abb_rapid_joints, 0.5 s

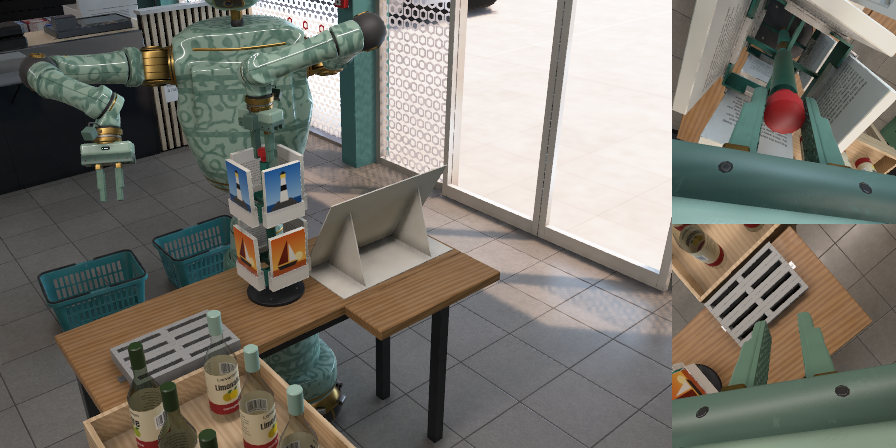R joints 111 62 -111 111 -129 76 33, 520 -314 1145, 48 -1 -88, 0 -100 1, 26. L joints 117 19 -107 108 -97 89 -167, 384 38 1164, 1 -1 -100, 71 71 1, 31. Torso joints 440. Base. Camera 1973 30 1772, -88 10 -46, 13 99 -3
T_ROB_R: MoveAbsJ [111.0,61.8,-110.8,111.3,-128.5,76.0,32.7], vmax, fine, tool0;
T_ROB_R: g_MoveTo 25.7;
T_ROB_L: MoveAbsJ [117.4,18.8,-107.3,108.3,-97.3,88.7,-167.5], vmax, fine, tool0;
T_ROB_L: g_MoveTo 30.9;
Set_torso [439.9];
Set_base [0.0,0.0,0.0];

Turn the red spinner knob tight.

T_ROB_L: MoveAbsJ [117.1,18.7,-106.9,108.4,-97.8,89.4,-155.5], vmax, fine, tool0;
T_ROB_L: g_MoveTo 41.9;
Set_base [0.0,0.1,0.0];
